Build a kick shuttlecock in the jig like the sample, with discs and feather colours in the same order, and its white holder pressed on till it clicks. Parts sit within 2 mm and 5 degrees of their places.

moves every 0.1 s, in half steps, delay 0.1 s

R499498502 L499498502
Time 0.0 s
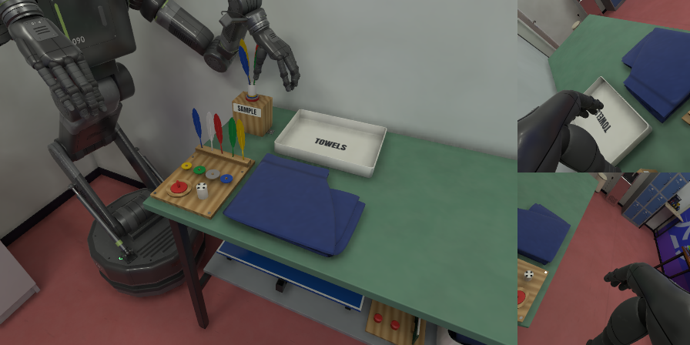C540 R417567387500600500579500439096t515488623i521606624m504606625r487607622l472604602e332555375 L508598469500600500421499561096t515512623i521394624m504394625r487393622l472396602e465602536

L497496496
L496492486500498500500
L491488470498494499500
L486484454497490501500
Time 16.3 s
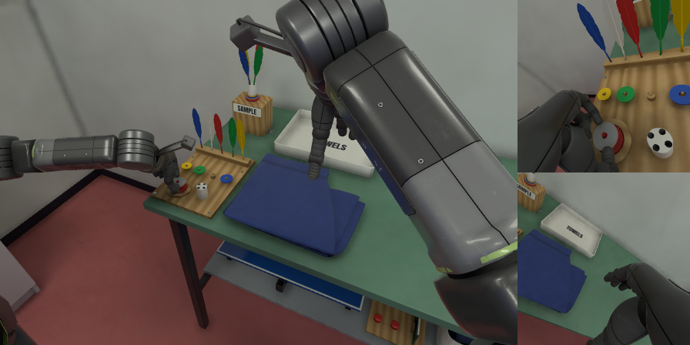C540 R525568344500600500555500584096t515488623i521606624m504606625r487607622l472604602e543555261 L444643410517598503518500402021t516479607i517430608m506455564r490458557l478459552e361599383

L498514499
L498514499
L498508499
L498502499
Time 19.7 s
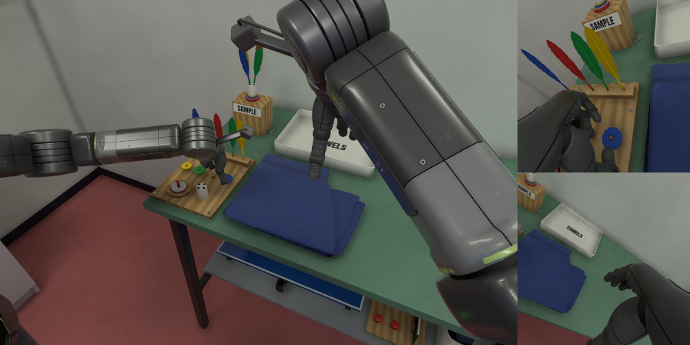C540 R525568344500600500555500584096t515488623i521606624m504606625r487607622l472604602e543555261 L475640417517599503518500402025t516481606i516425608m506457574r490460566l479461560e392595382

L498500499
hold
hold
L497504501
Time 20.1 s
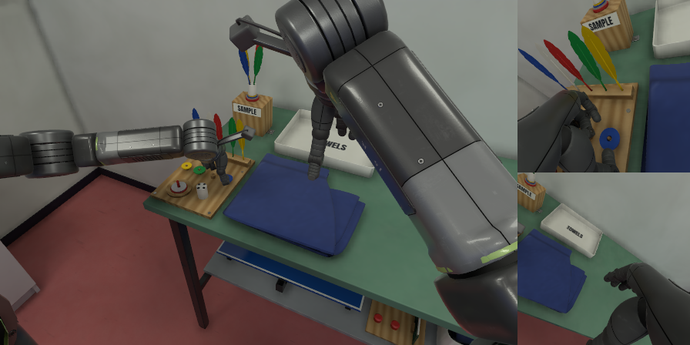C540 R525568344500600500555500584096t515488623i521606624m504606625r487607622l472604602e543555261 L476641417517598503518500402025t516481606i516425607m506457574r490460566l478461560e392596381

L497510501
L497516501
L496520498
L496518498
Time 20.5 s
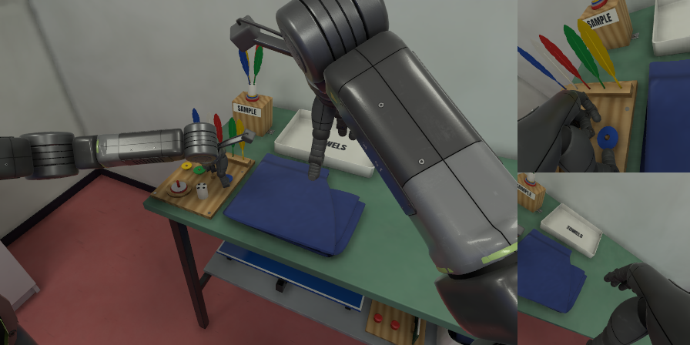C540 R525568344500600500555500584096t515488623i521606624m504606625r487607622l472604602e543555261 L476643417517598503518500402025t516481606i516425607m506457574r490460566l478461560e392596381

L498512499
hold
hold
hold
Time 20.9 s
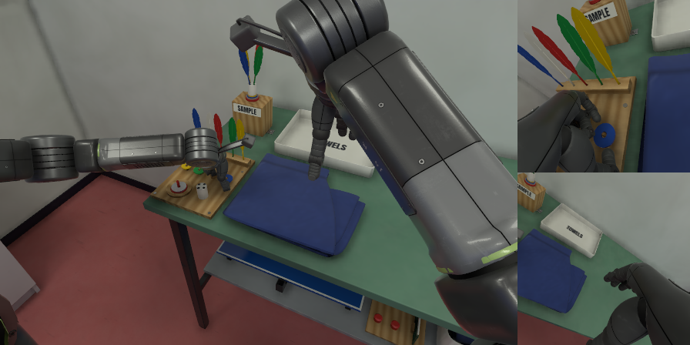C540 R525568344500600500555500584096t515488623i521606624m504606625r487607622l472604602e543555261 L476646417517598503518500402025t516481606i516425607m506457574r490460566l478461560e392598380

Lt500495500i500505500
hold
Li501505500
Li501505500
Li500505500
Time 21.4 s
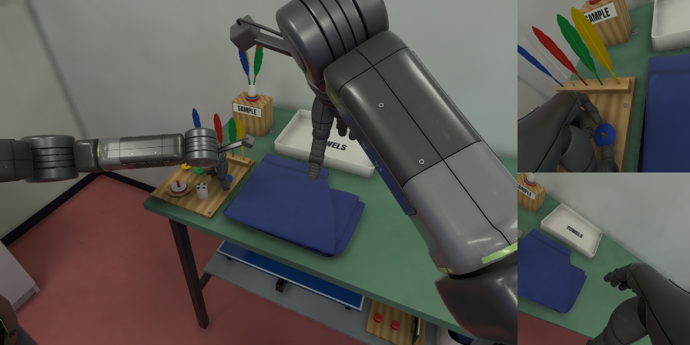C540 R525568344500600500555500584096t515488623i521606624m504606625r487607622l472604602e543555261 L476646417517598503518500402018t516476606i517430607m506457574r490460566l478461560e392598380

Lt501498500i501505500
Lt500501500i500501500
Lt500498499i500502499m500500498r500500498l501500498
L498496499t500497499m500500497r500500497l501500497
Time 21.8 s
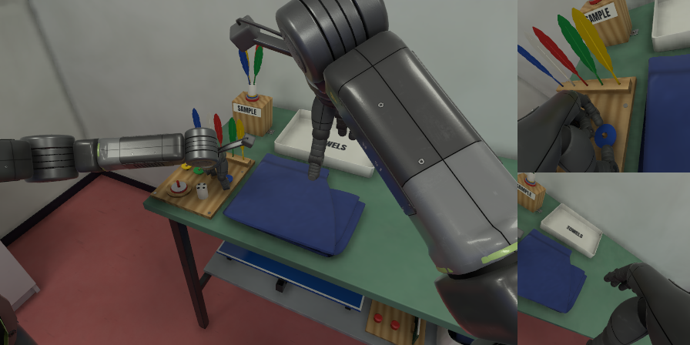C540 R525568344500600500555500584096t515488623i521606624m504606625r487607622l472604602e543555261 L476646417517598503518500402017t517477607i517433608m506457574r490460566l478461560e392597380

L498492499t501496499i501504499m500500497
L497482501m500500497r500500497l500500497
L496472500i501506498m500500497r500500497
L486468497t500497499m500500497l500500498
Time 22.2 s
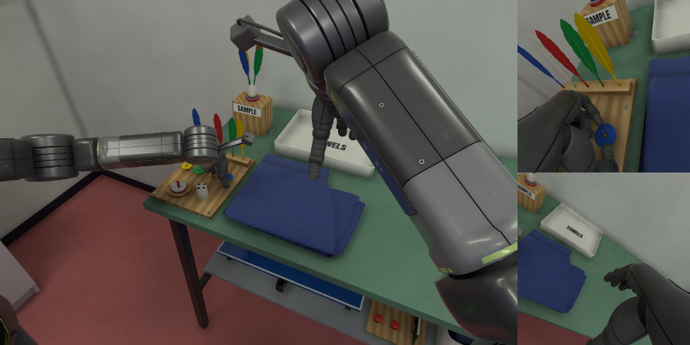C540 R525568344500600500555500584096t515488623i521606624m504606625r487607622l472604602e543555261 L476644417517598503518500402016t517476607i518432608m506456570r490460562l479461556e392597380

L468472492m500500497r500500497l501499498
L443480488
L418488484500498500500i501505498m500500497r500499498l500499498e424506516
L402492480
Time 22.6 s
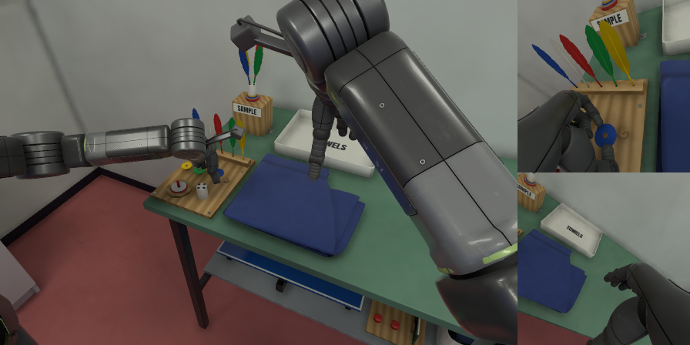C540 R525568344500600500555500584096t515488623i521606624m504606625r487607622l472604602e543555261 L468639415517598503518500402016t517476607i517432608m506456567r491460559l479460554e386597382

L398494478
L407498478m500499499r499499499l500499499
L423502482
L450504487
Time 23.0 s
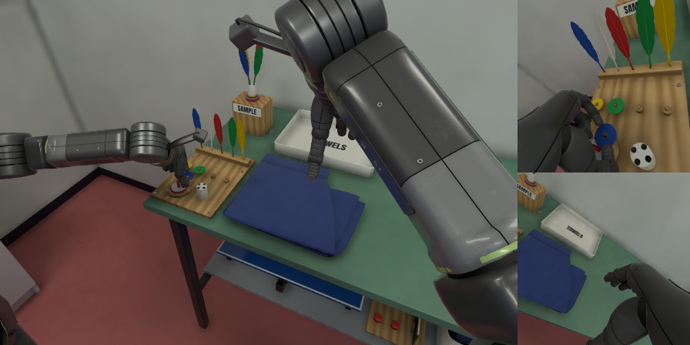C540 R525567344500600500555500584096t515488623i521606624m504606625r487607622l472604602e543555261 L449638411518598503518500402017t517476607i517432608m506456565r490459558l479459553e368599384

L476506494
L492504498
hold
hold
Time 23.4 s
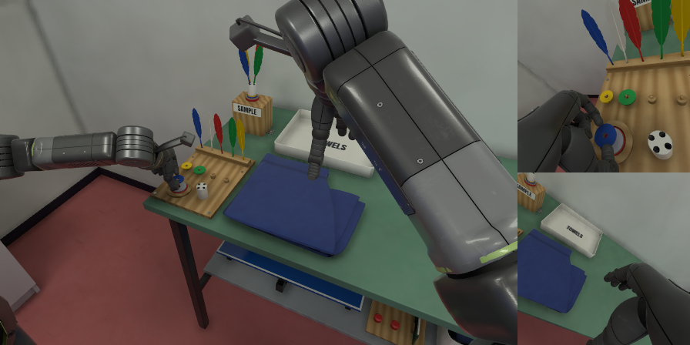C540 R525568344500600500555500584096t515488623i521606624m504606625r487607622l472604602e543555261 L444640410517598503518500402017t517476607i517432608m506455564r490458558l478459552e361599383

hold
L498498499
L497500501
L497502501
L498504499
L498506499
L498506499
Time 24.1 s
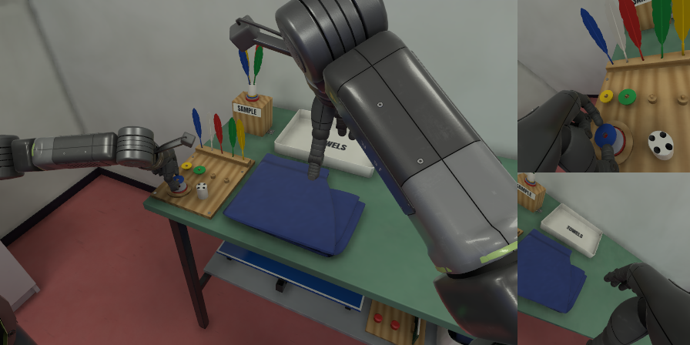C540 R525568344500600500555500584096t515488623i521606624m504606625r487607622l472604602e543555261 L444640410517598503518500402017t517476607i517432608m506455564r490458558l478459552e361599383

L498508499
L498510499
L498514499
L498514499e500500500
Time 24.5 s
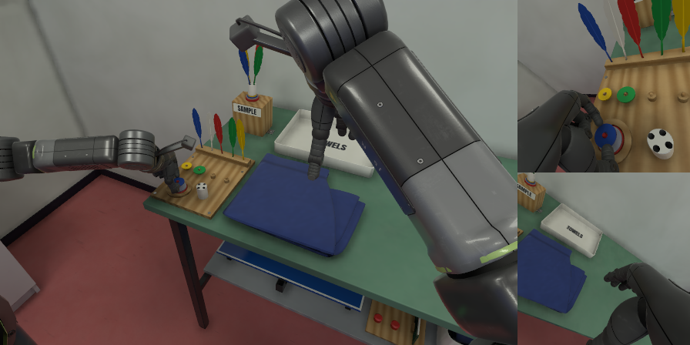C540 R525568344500600500555500584096t515488623i521606624m504606625r487607622l472604602e543555261 L444642410517598503518500402017t517476607i517432608m506455564r490458558l478459552e361600383

L499512497
L498508499
hold
hold
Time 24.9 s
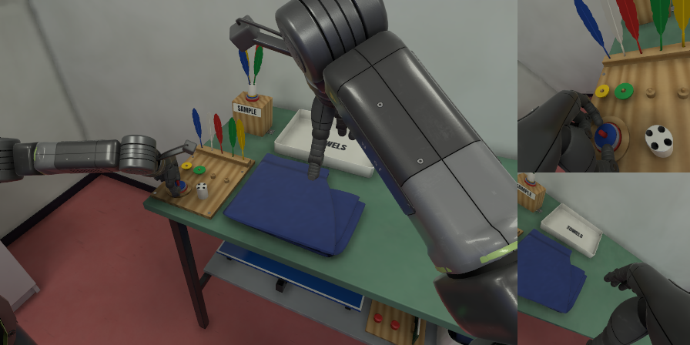C540 R525568344500600500555500584096t515488623i521606624m504606625r487607622l472604602e543555261 L444645410517598503518500402017t517476607i517432608m506455564r490458558l478459552e361600383

hold
Lt499498499i500503499
Lt500501500i500501500
Li500499500
Lt500502500i500498500
Lt500503500i500497500
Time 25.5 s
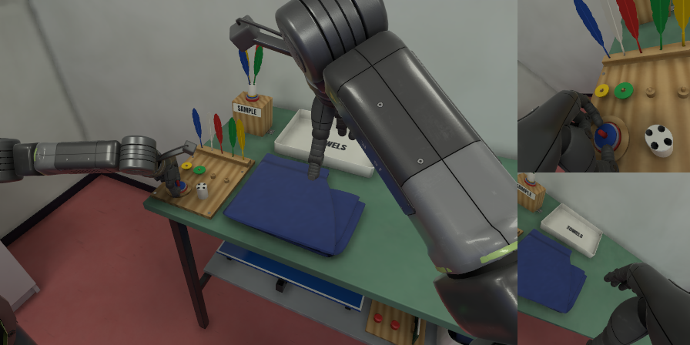C540 R525568344500600500555500584096t515488623i521606624m504606625r487607622l472604602e543555261 L444645410517598503518500402017t517476607i517433608m506455564r490458558l478459552e361600382

Lt499506500i499493500m500501504r500500502l500501502
Lt499504500m500500506
Lm500501507r500501506l501502503
Lt500500499m500500506l501502503
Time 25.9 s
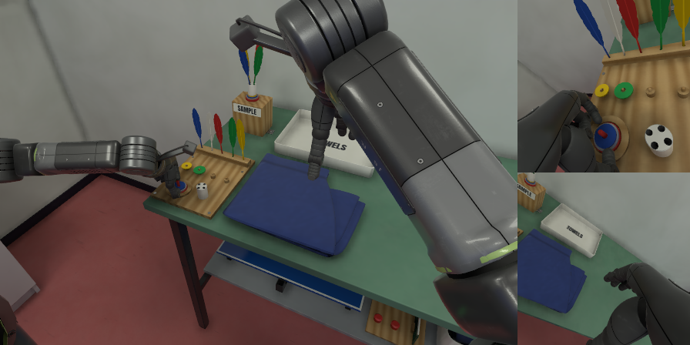C540 R525568344500600500555500584096t515488623i521606624m504606625r487607622l472604602e543555261 L444645410517598503518500402025t516482607i517426608m506456568r490459559l478459554e361600382

Lr500501505l500500502
Lr500500502l500500502
Lm500500501r500500502l500500502
hold
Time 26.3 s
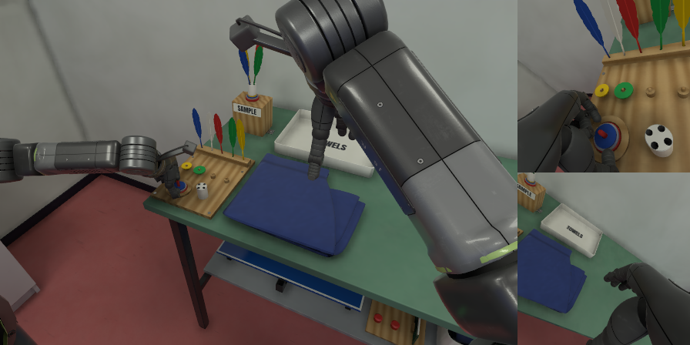C540 R525568344500600500555500584096t515488623i521606624m504606625r487607622l472604602e543555261 L444645410517598503518500402026t516482606i516425608m506456574r490460565l478461557e361600382

Ll500500502
L498494499
L498486499l501500501
L497472501
L497458505
L500458525i500501499
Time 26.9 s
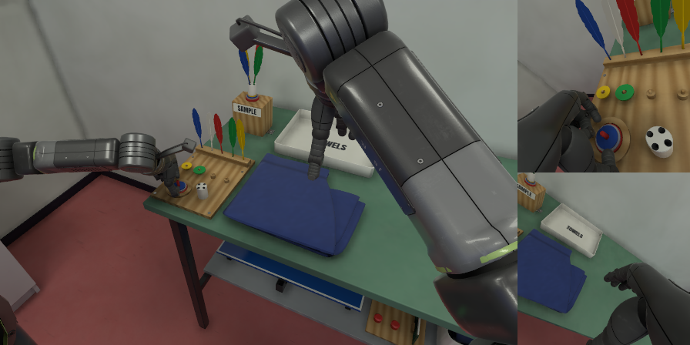C540 R525568344500600500555500584096t515488623i521606624m504606625r487607622l472604602e543555261 L444643410517598503518500402026t516482606i516425608m506456574r490460566l479461559e361600383

L505472555t500497500i500504499m500500499r500500499l500500499
L506492578t500499500i500502500m500500501r500501500l500500501e509478516
L506508587i500501500m500501500r500500499l500500501e513480514
L504514574t500497499i500503499m500500498r500500498l500500498
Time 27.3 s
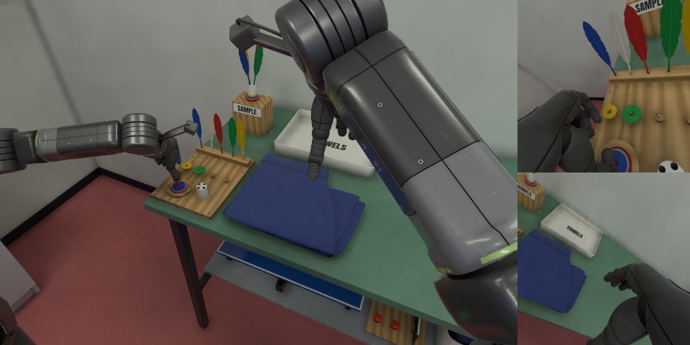C540 R525568344500600500555500584096t515488623i521606624m504606625r487607622l472604602e543555261 L445638420517598503518500402023t516480606i517427607m506456574r490460566l479461559e362596386

L503514547t500501500i500501500m500499500r500499500l501500500
L500508521t500498500i500503500m500500499r500500499l500500499
L499502506t501500501i500498501m500500501r500500502l500500501
Lm500500501r500500501
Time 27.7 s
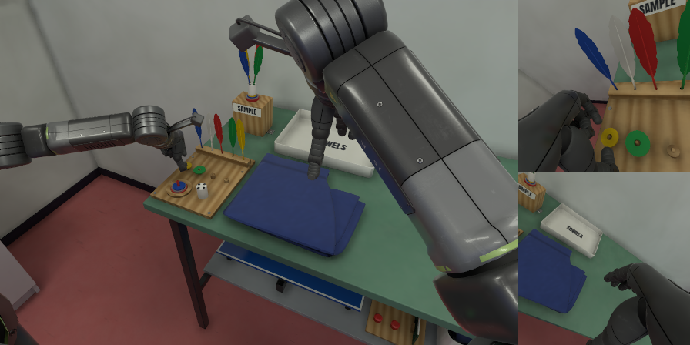C540 R525568344500600500555500584096t515488623i521606624m504606625r487607622l472604602e543555261 L446641431517598503518499402022t516480606i517429607m506456573r490460565l479461559e364594387

hold
hold
L498504499
L497510501
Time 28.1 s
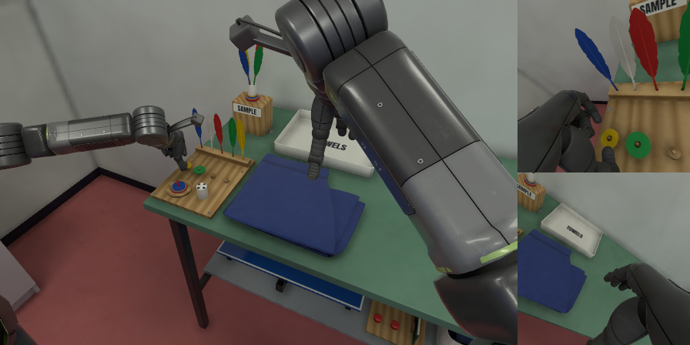C540 R525568344500600500555500584096t515488623i521606624m504606625r487607622l472604602e543555261 L446641431517598503518500402022t517479607i517427608m506456574r490460566l478461559e364595387

L497518501
L497520501502502501500
L498518499
L498512499500500500500
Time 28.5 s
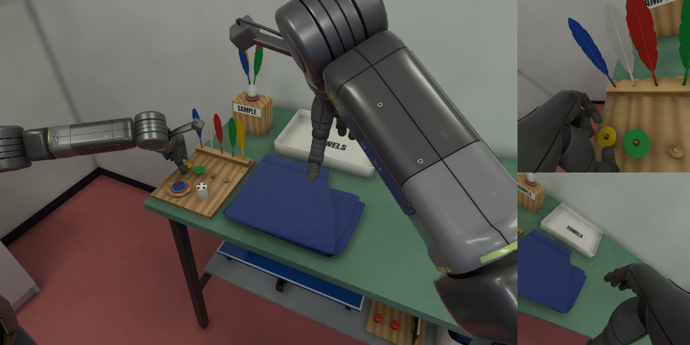C540 R525568344500600500555500584096t515488623i521606624m504606625r487607622l472604602e543555261 L446645432517599503518500402022t517479607i517427608m506456574r490460566l478461559e364596386

L498506499
hold
hold
Lt500497500i500503500
Lt500495500i500505500
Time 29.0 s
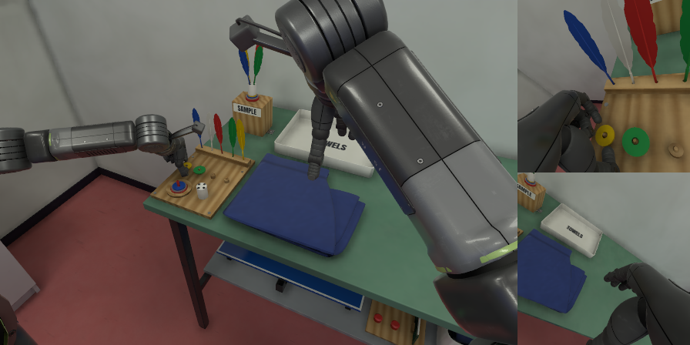C540 R525568344500600500555500584096t515488623i521606624m504606625r487607622l472604602e543555261 L446646432517599503518500402022t517479607i517427608m506456574r490460566l478461559e365596385

Li500505500
Li500505500
Li501505500
Lt500499500i500505500
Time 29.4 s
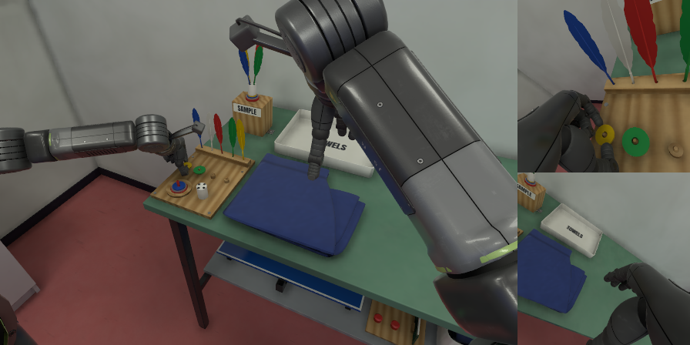C540 R525568344500600500555500584096t515488623i521606624m504606625r487607622l472604602e543555261 L446646432517599503518500402014t517474607i517433608m506456574r490460566l478461559e365596385

Lt500502499i500501499
Lt500499499i500502499m500500499r500500499l501500499
Lt500497498i500503498m500500497r500500497l501500497
L500494500t501496499i501504499
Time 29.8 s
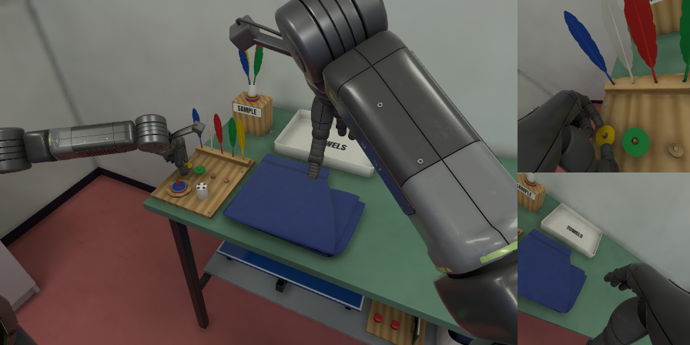C540 R525568344500600500555500584096t515488623i521606624m504606625r487607622l472604602e543555261 L446646432517599503518500402014t517475606i518435607m506456574r490460565l479461559e365596385

L499488497m500500497r500500497
L499476497t500497499i501505498m500500497r500500497l500500498
L498468495m500500497l500500498
L497470480m500500497r500500497l500499498
